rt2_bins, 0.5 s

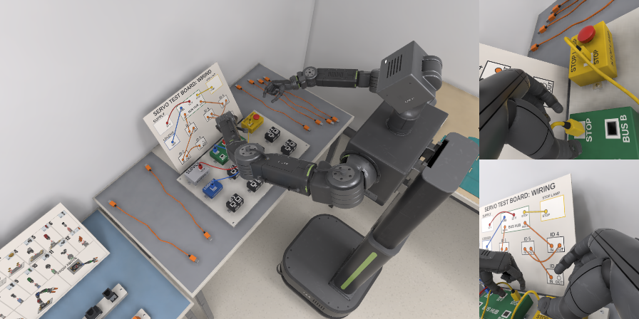R 594 -144 948, -2 89 -46, 99 8 12, 19, tips 13 17 104, 13 62 105, 5 37 62, -8 34 55, -18 33 50. L 644 44 855, 4 3 -100, -54 84 0, 23, tips 13 -15 105, 13 -64 105, 5 -36 64, -8 -34 55, -18 -32 50. Base. Camera -21 725 2067, 37 -40 -84, -75 -66 -2

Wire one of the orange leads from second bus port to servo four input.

0 95 110 122 85 98 181 195 128 128 128 128 128 128 128 128 128 128 128 128 128 128 128 120 127 204 121 133 137 184 128 128 128 128 128 128 128 128 126 128 128 128 128 128 128 128 128 128
